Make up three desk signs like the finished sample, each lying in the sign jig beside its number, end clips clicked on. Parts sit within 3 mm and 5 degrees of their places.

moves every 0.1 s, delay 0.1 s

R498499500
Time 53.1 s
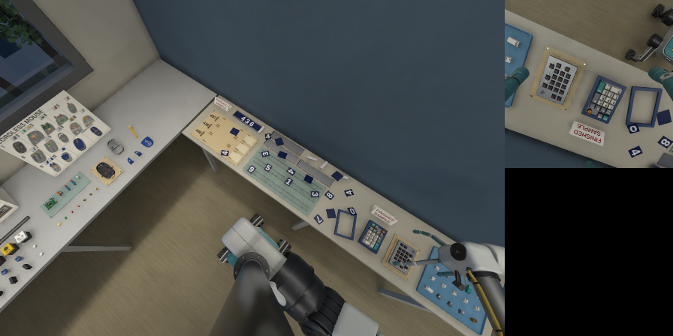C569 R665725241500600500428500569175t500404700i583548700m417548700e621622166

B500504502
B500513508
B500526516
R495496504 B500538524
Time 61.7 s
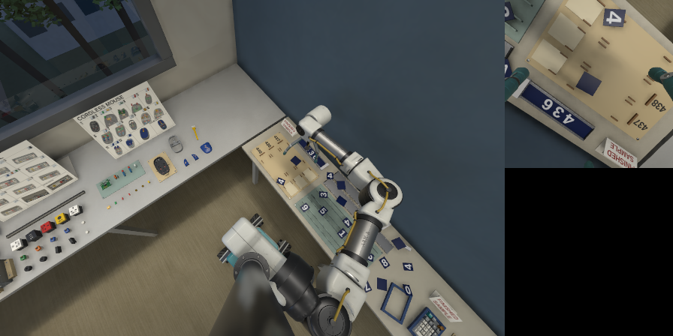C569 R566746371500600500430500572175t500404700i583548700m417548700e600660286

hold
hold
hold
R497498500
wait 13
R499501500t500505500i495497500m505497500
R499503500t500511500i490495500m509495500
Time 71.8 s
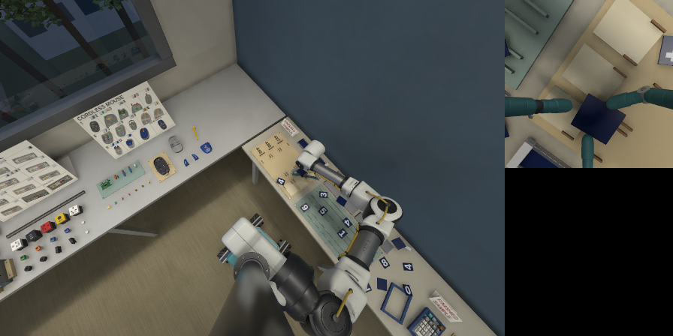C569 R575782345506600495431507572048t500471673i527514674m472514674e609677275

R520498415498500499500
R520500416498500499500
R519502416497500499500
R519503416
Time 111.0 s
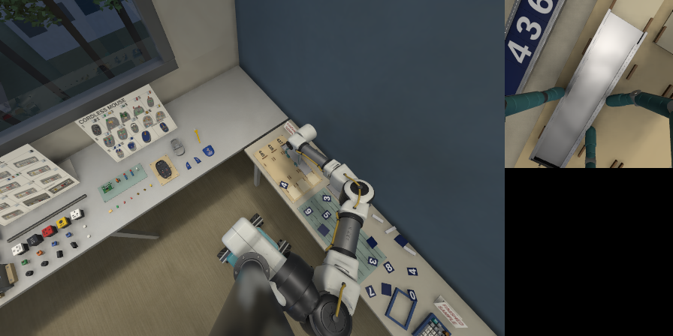C569 R563781373501600501418501442060t500456699i525518692m472519698e590676290

R497503501498499494500
R497503500500499494500
R496502501502500496500
R497500502502500497500
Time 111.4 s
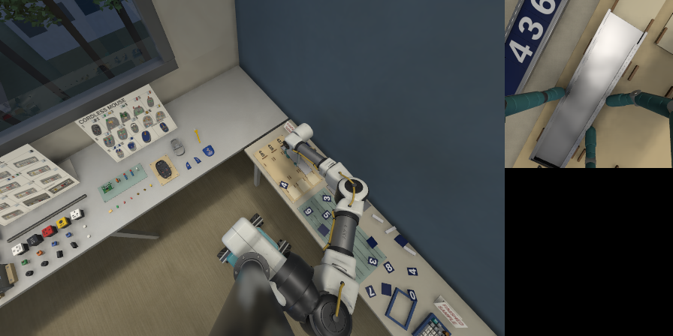C569 R563782373507600499419505441060t500456699i525518692m472519698e586676292

R497501501504500497500
R496502499504500496500
R495501497504500497500
R495500497
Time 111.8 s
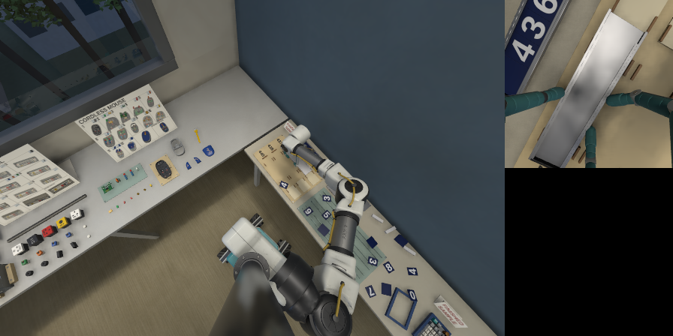C569 R562783373510599503419510442060t500456699i525518692m472519698e586676292

R497500498499500502500
R499501500496500506500
R500501501495500507500
R500501501495500507500
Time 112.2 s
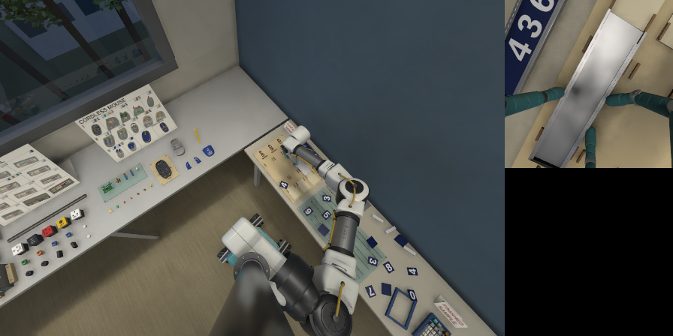C569 R562783373508600501419507442060t500456699i525518692m472519698e587677291

R500500500
hold
hold
hold
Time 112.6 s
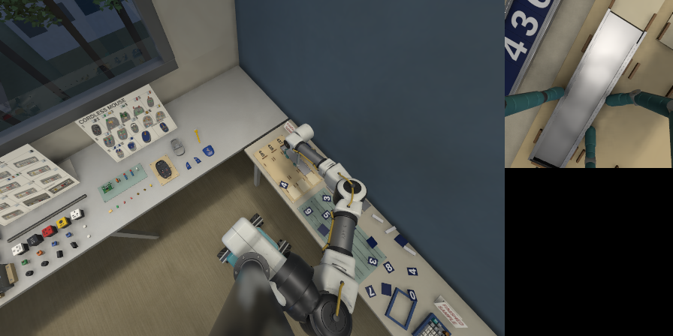C569 R562784373503600498419501442060t500456699i525517692m472519698e585678292

R498498499t500511498i501495499m502493499
R498497499t500504500i500498500m500497500
R498495499t500499500i500500502m500500501
R498494499i501501505m499501501
R499488500t500499500i502502506m498501501
R502484498i507501492m495500493
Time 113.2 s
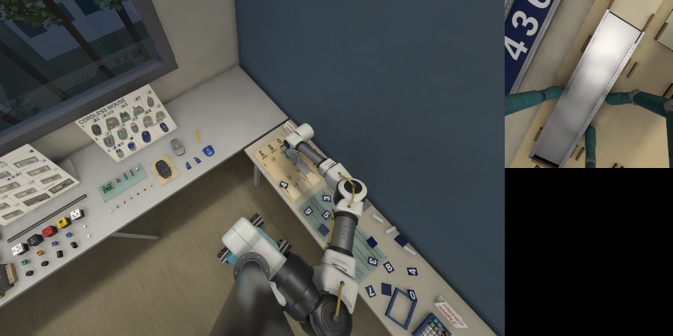C569 R561783373503600498419501442063t500453699i527518696m471520699e585678292

R514483491500504500500i505500487m497499487e519486493
R529486482501509500500i503500487m499499487
R547490471502518500500i500500490m501499487
R561494463503525501500t500505500i497498501m502498502
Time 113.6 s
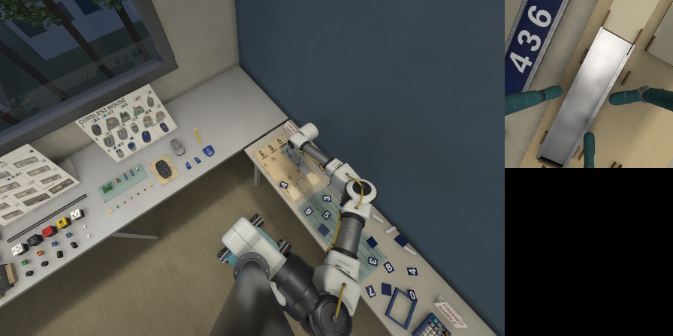C569 R567778370503600498416502446066t500453699i531518683m469518685e591674289

R568497458503532501500t500502500i500500497m501499495e559493454
R571499456503536501500t500506491e556493449
R571501455503539502500t500505491e551495447
R571503455503540502500t500506487m499501499e546497445
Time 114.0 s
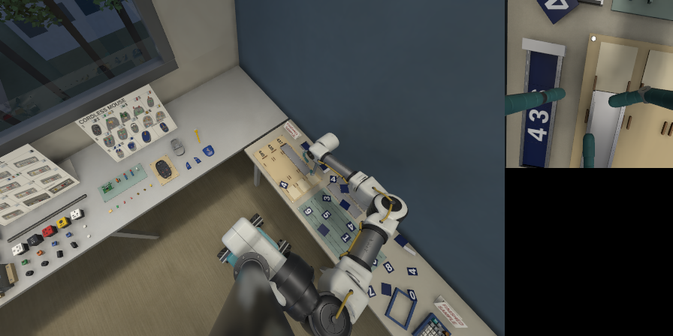C569 R588777357502600502402502479059t500459694i530517678m471517679e610671276

R571505456503540502500t500505487e540501445
R570507457503538502500t500503501i496498499m503498499e534503447
R570509457503536502500t500501497i499500500m499500500e529505448
R568511458502532502500t500501495i501500500e524504450
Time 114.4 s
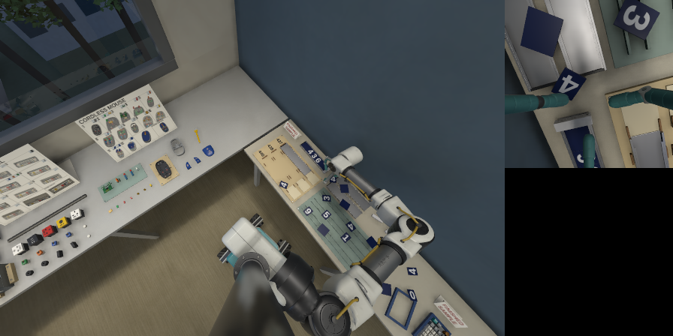C569 R611779344501600505403500522054t500465686i528516678m472516678e623670259

R558512463502525502500m498501500e518505460
R545511472501517501500
R527507483
R513503492500504500500
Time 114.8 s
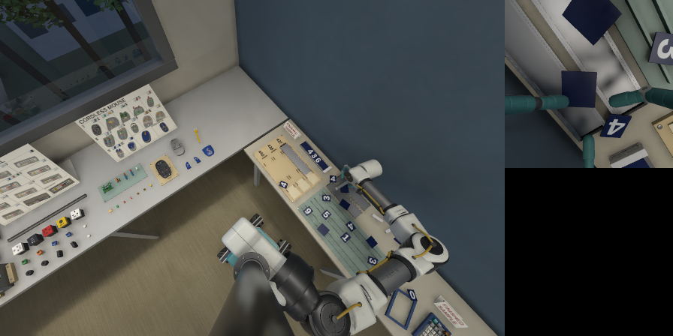C569 R629783333500600507412497548056t500466678i530517678m470517678e630672245

hold
hold
hold
R499505500
R499510500499501499500
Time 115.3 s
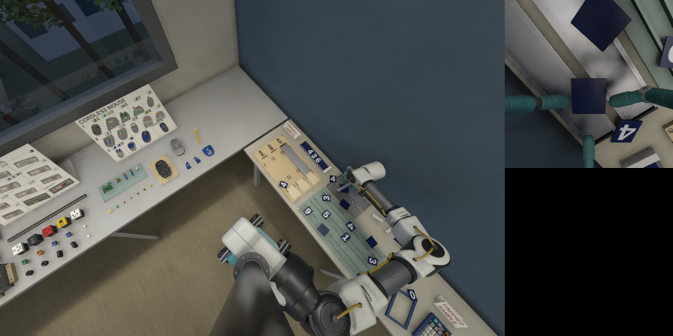C569 R632784332500600507413497550056t500466678i530517678m470517678e630672243

R498514500
R499513500
R499510500
R499507500t500503493i497499493m503499493
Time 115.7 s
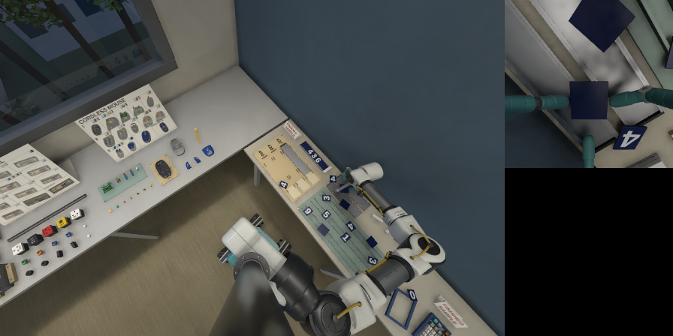C569 R632788332501600506414498550056t500466678i530517678m470517678e629674244

R499505500t500501500i498499500m502499500
R499505500t500504498i495497498m505497498
Rt500504498i496497499m505497498
R499503500
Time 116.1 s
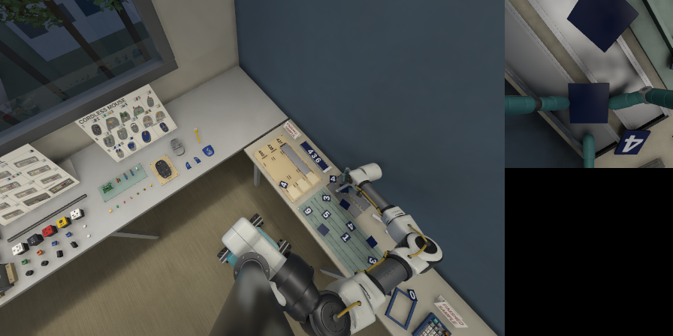C569 R632790332501600506414498550051t500468676i528516674m473516676e629676245

hold
R499499500
R499496500
R499491500
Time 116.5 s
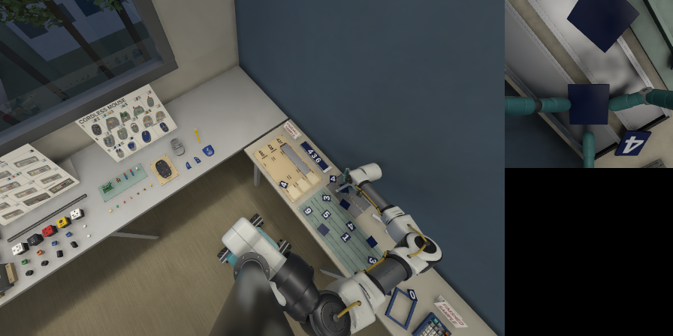C569 R632790332501600506414498550046t500469673i527516673m477513672e629676245

R499485500
R498481500
R498484499
hold
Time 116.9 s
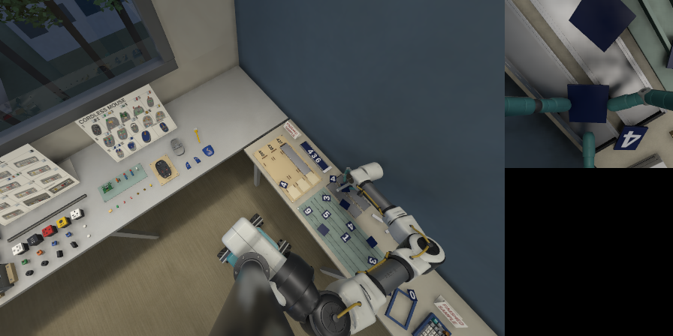C569 R632787332501600506414498550045t500470673i526516673m477513672e630674244

R499495500
hold
hold
hold
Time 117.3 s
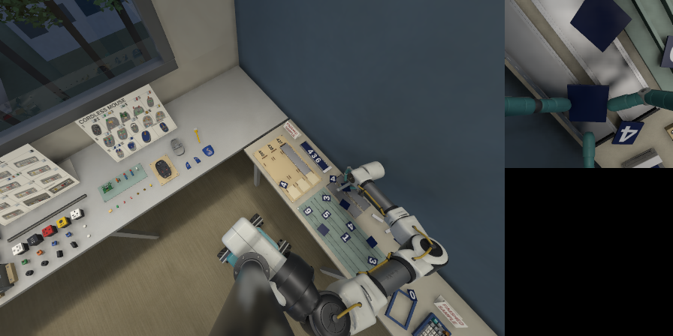C569 R632785332501600506414498550045t500470673i526516673m477513672e630673244

R489497502499510500500
R480495505499520501500e497499508
R471495507498533500500e495500512
R469495508497541500500e493501516
R469497507496546499500
